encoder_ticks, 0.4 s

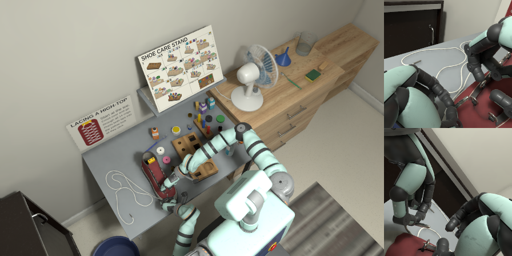R joints 91 37 -95 99 82 -15 5, 467 93 109, 11 28 -95, 8 95 29, 5, tips 15 26 90, 15 52 91, 5 36 62. L joints 12 15 -41 130 7 -117 163, 436 108 76, 64 -40 -65, -40 -90 16, 0, tips 15 -31 90, 16 -44 92, 5 -37 55. Torso joints 233. Base. Camera -18 365 1505, 42 -36 -83, -62 -78 3
3083,2471,973,3179,2980,1873,2101,5,15,26,90,15,52,91,5,36,62,2187,2219,1578,3529,2123,714,3905,0,15,-31,90,16,-44,92,5,-37,55,233,0,0,2048

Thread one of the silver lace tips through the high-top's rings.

3076,2440,958,3128,3015,1897,2042,5,15,26,90,15,53,91,5,37,62,2170,2189,1580,3477,2039,787,3941,0,15,-35,88,17,-39,89,5,-37,55,233,0,0,2048
